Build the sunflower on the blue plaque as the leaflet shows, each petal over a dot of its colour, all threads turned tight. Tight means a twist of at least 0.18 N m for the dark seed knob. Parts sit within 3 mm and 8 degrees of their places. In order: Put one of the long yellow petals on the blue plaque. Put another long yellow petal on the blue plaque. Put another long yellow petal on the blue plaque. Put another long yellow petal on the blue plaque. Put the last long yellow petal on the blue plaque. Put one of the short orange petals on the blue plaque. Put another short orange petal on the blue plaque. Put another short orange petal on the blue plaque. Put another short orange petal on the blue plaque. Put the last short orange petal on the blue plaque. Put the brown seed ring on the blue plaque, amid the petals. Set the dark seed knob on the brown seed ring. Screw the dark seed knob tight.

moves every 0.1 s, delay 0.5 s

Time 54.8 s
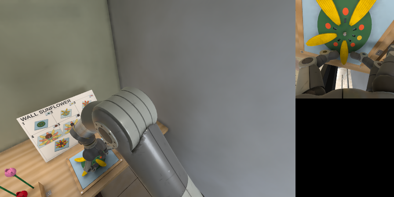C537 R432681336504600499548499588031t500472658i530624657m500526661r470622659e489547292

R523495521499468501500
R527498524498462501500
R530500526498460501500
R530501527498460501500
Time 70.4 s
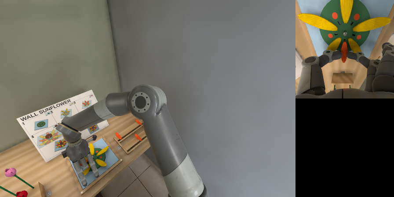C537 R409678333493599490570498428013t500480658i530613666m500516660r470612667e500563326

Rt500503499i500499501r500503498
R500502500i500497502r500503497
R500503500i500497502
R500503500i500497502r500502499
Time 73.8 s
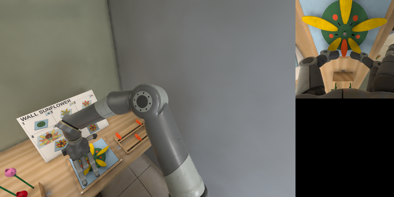C537 R410675334492599490568498426030t500473658i530625656m500525660r470625657e502561325

R538503550499548496500
R538506549499547496500
R534512545499543497500
R529517538499536498500
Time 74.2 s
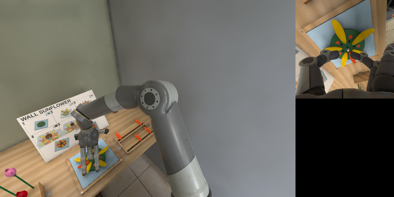C537 R420672347493599491530494405030t500473658i530622659m500526660r470625657e509557324

R519519525500523498500
R509517512500512499500
R502512503
R500507501
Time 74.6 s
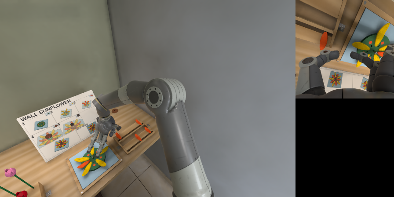C537 R439673372493600494449491415030t500473658i530623659m500526660r470625657e513557325

R500504499
R500503499
hold
hold
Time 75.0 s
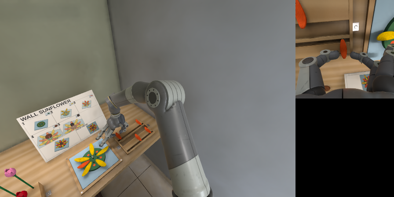C537 R448681384493600495419491441030t500473658i530623659m500526660r470625657e514561329

hold
R500503499t500505500i500502498m500495500
R501507498
R501506498m500495500
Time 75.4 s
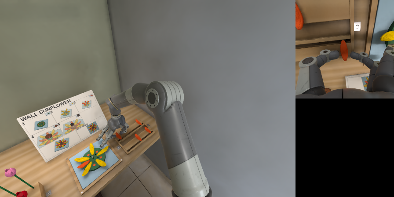C537 R448683384493600495419492441030t500473658i530623659m500526660r470625657e513562330

R500502499t500503500m500495500
Rt500503500m500495500
hold
Rt500501498m500495497r500499501
Ri500501499r500497503
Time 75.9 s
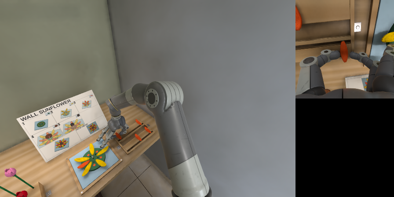C537 R448685383493600495420492441026t500475658i530622659m500523660r470625657e513562330

R500496500t500503498i500499500m500494497r500496503
R500489500t500503499m500495499
R499479499i500500499r500498502
R496472496501499500500t500504498i500502498m500495498r500495504
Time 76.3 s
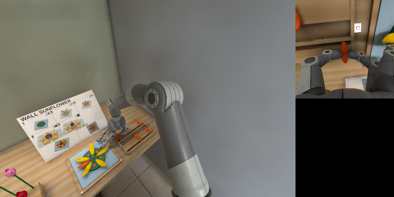C537 R448685383493600495420492441017t500478658i530622660m500519661r470625657e513562330

R484472487501495501500t500505498i500503498m500494497r500493505
R471478476502491501500i500503498m500493497r500497503
R460487467503487501500t500506498i500502499m500492496r500502498
R452494460503485502500i500499500m500491496r500504497
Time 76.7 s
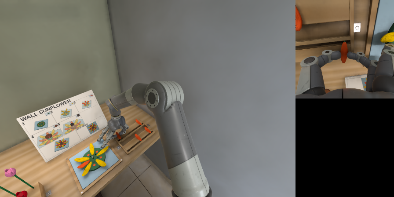C537 R448683383493600495419492441015t500478657i530617663m500516659r470621660e514561329

R449499458504484503500t500507497i500497502m500490495r500501499
R450501458504484503500i500497502r500499500
R454503461504486502500t500506497i500498501m500491496r500498501
R459506467503488502500t500505498i500499501m500493497r500499500
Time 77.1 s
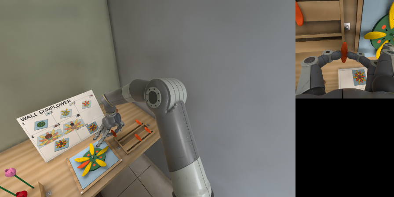C537 R441672377492600497424492435014t500479657i530616665m500516660r470612668e512556324

R473511478502491502500t500504498m500495498r500501499
R487514489501495501500t500503499m500496499r500504497
R497512496t500502499i500504497m500497499r500507495
R499508499t500501499i500506496m500498499r500510493
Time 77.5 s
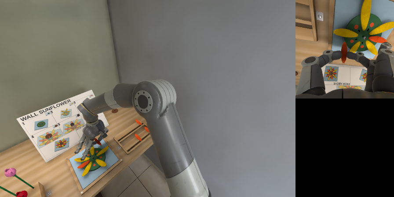C537 R420671359490599500442494419012t500480658i530610669m500515659r470610669e504555319

R501505500i500508494r500512492
R501503501i500509493m500499499r500513491
Ri500508494r500511492
Ri500508494r500507494
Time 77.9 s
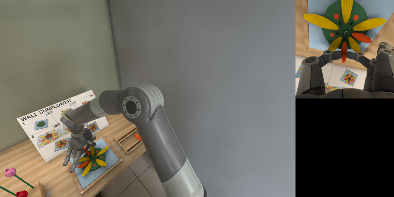C537 R407675349488599502454496411012t500480658i530608671m500515660r470603673e496558318

R500500500i500507494m500498499r500505496
Ri500504497m500497499r500502498
Rt500502499i500501499r500502498
Ri500500499m500496498r500499500
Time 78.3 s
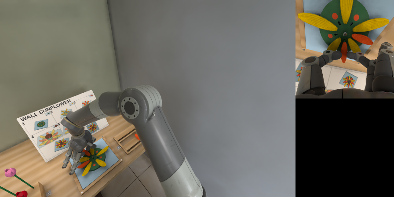C537 R407678349488599502454496411013t500480658i530612668m500515660r470612667e495559318

Rr500496503
R501501499500500501500i500501499r500494505
R501501499501500501500r500494504
R501501500r500497502
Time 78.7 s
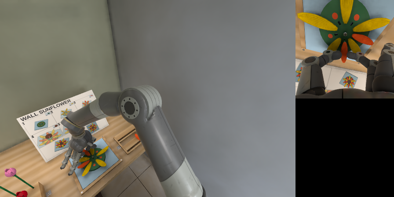C537 R407678349488599502454496411013t500480658i530617664m500516660r470618663e495559318

R500502500i500505496
R500503500
R500503500
R501503500
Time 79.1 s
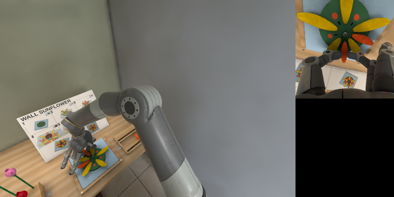C537 R407678349487599502454496411013t500480658i530613667m500516661r470616664e495559318

R501502500
R500502500
R500502500
R500503500
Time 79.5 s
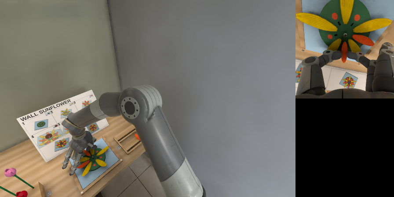C537 R407679349487599503454496411013t500480658i530613667m500516661r470612667e495559318

hold
hold
R500500500
hold
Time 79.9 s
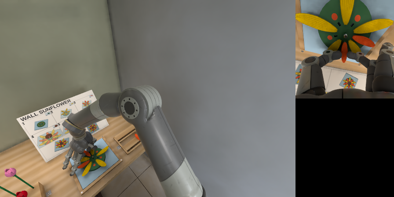C537 R407681349487599503454496411013t500480658i530614666m500516660r470612667e495560319

hold
Rt500501500i500503498m500497499
Ri500501499m500499500
Rt500499500i500499500m500501500
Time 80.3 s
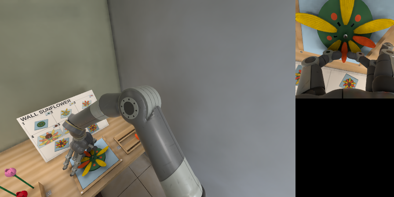C537 R407681349487599503454496411013t500480658i530614666m500516660r470612667e495560319

Rt500498500i500499501m500503500
Rt500496500i500498502m500504500
Rt500494500i500503498m500508500r500505497
Ri500507494r500508494
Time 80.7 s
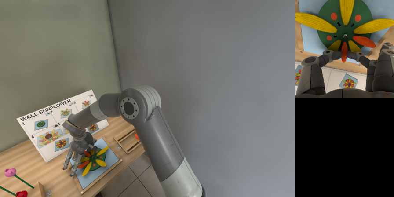C537 R407681349487599503454496411013t500479658i530615666m500516660r470612667e495560319

Ri500509492r500509493
Ri500509492
Ri500509492
Ri500509492r500504496
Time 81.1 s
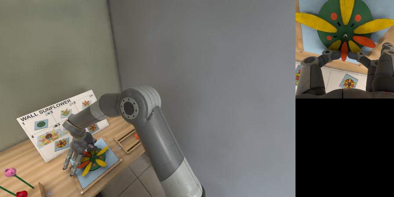C537 R407681349487599503454496411018t500477658i530614666m500519661r470613667e495560319

hold
R500499500i500505496
R500495500i500504496r500505496
R501489500i500502498r500505496
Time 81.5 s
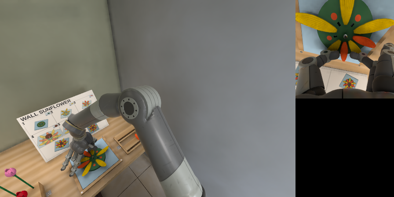C537 R407681349487599503454496411028t500473658i530618663m500524661r470621660e495560319

R503482501
R507479503r500500499
R520484508499502499500
R535491515498505498500r500502498
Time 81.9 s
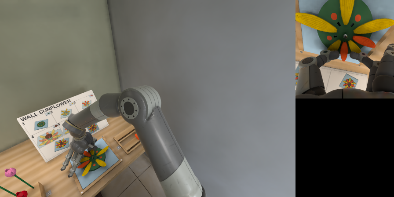C537 R407681349487599503454496411028t500473658i530624658m500525661r470621661e495560319

R548496521498506498500r500503497
R557499524498507498500r500503497
R560500525498507497500r500503497
R560500525498507497500r500503497
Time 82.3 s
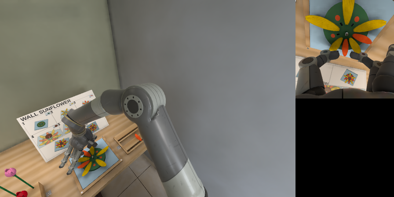C537 R409673350487599503454496411028t500473658i530625657m500525661r470622659e498557317

R560500525498507497500r500503497
R560500525498507497500
R560503525498508497500r500503497
R559506525499508496500r500503497
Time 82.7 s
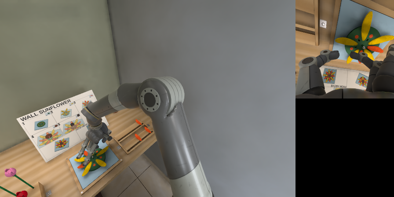C537 R431672359490599501445496417028t500473658i530625657m500525661r470620661e509551316

R554511523499506496500r500503497
R547517519499505497500
R532519513499504498500r500505496
R516518507
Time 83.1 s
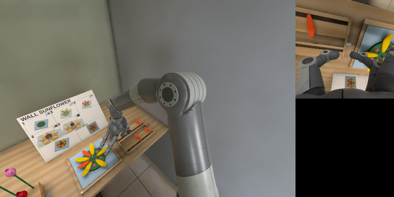C537 R455672369493600500437495422028t500473658i530625657m500525661r470618663e522548316

R505513503
R501508501r500505496
R500504500r500505496
hold
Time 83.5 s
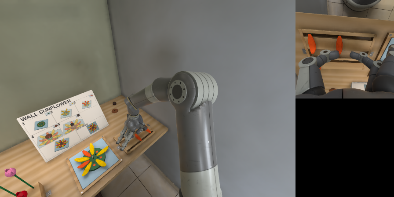C537 R479677379497600498430497429028t500473658i530625657m500525661r470616665e530548318

R500501500
R500501500500501500500
Rr500502498
hold
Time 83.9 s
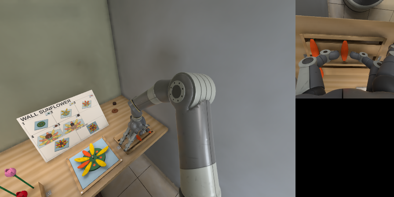C537 R483683381498600498429497430028t500473658i530625657m500525661r470622660e530551322

Rt500504500m500495500r500502498
R499503499t500505500m500494500
R499506499t500505500
R500505499t500504500m500495499
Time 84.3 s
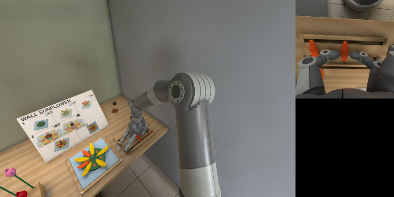C537 R483684381498600498428497431028t500473658i530625657m500525661r470623659e530551322

Rt500503500
Rt500500499i500499501m500496498r500502498
Rt500501498i500496503m500495497r500500499
R500496500t500502498i500495505m500494498r500499500
R500490500i500494505
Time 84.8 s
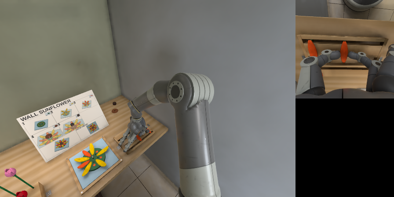C537 R483685380498600498428497431020t500477658i530625657m500520661r470622659e530552323

R499480499500501500500t500503499i500495504r500502499
R497473498500505500500t500504498i500496503m500494498r500502498
R491472493500515499500t500505498i500495503r500501499
R485477486499526498500t500506498i500494504m500493497r500498501
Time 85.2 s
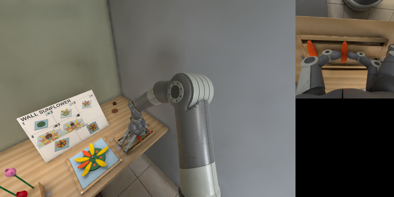C537 R483685380498600498428497431016t500478658i530624658m500517659r470621660e530552323

R479487481498535498500i500494504m500492497r500494504
R476495479498541498500t500506497i500494504m500491496r500492505
R475498479498543497500t500507497i500493505m500490495r500492505
R475499478499543497500t500506497i500492505m500491496r500492505
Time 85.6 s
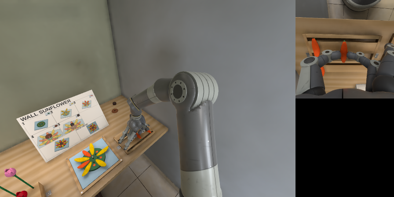C537 R482677380498600498426497433014t500478658i530617663m500515660r470618663e530548318

R475500477499543497500t500504498i500492505m500494497r500492505
R476500477499543497500i500493504m500496498r500492505
R475500478500543497500t500502499i500497501m500497499r500495503
R475500478500543497500i500503498m500498499r500501499
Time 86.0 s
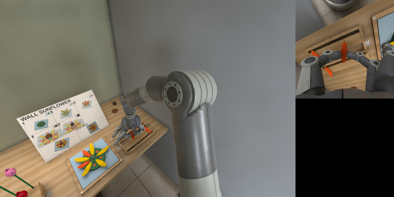C537 R474671372499600497403499478012t500479658i530610668m500515660r470613666e524544311

R475500478500544497500t500501499i500508495r500507496
R475500478500543497500i500511494m500498499r500510494
R475500478500543497500i500511493m500499499r500510494
R475500478501544496500t500501500i500509494r500509494
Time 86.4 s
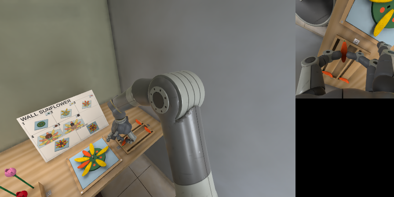C537 R463671362502600495410504543012t500479658i530602673m500515660r470604672e515543307

R475500478501544496500i500507495r500507495
R475499478501543496500i500506496r500506496
R475500478501543496500
R474500477501544495500i500501499
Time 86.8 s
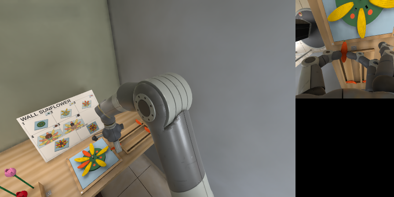C537 R452671353503600494456507589012t500479658i530607670m500515660r470608669e507543302

R474501477501544495500i500502498r500502498
R476505478502542495500i500502498
R480509483502535496500t500502499i500499501r500501499
R487513489501522498500i500497502
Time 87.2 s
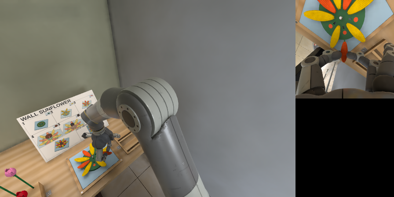C537 R441671343505600492522506597013t500479658i530618663m500515660r470618663e499544297

R495513495500510500500i500496503m500497499r500502498
R499510498500504500500r500501499
R500506500i500497502
R500504501
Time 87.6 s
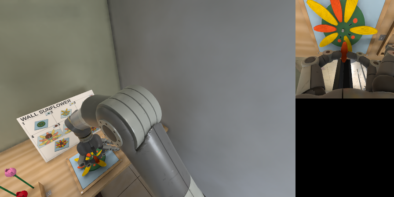C537 R429671333507599491578500563013t500479658i530620661m500515660r470619662e490546292

R501503501
Rm500498499
Ri500501499
Ri500502499r500504497
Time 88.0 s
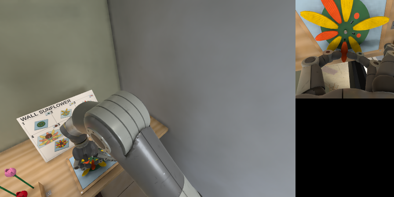C537 R426677330507599490590498544013t500479658i530617663m500516661r470617664e486549291

Rr500504496
Ri500502499
Rr500503497
R500500500499500499500
